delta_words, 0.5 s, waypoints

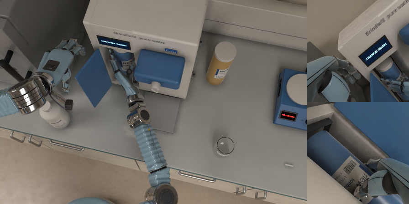R -94 1132 551, 58 -3 81, -81 4 58, 75, tips 20 88 122, 27 182 113, 7 178 126, -12 179 117, -38 172 85. L -265 909 408, 0 100 0, -23 0 -97, 108, tips 16 -23 126, 25 -155 127, 6 -155 127, -11 -156 122, -28 -156 103. Camera 1337, -2 95 32, 100 2 0

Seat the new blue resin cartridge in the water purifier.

R down 12 tipleft 1 close 14t500516492i499493506m500495503r501494505l500501497 L up 1 near 1 tipaway 0
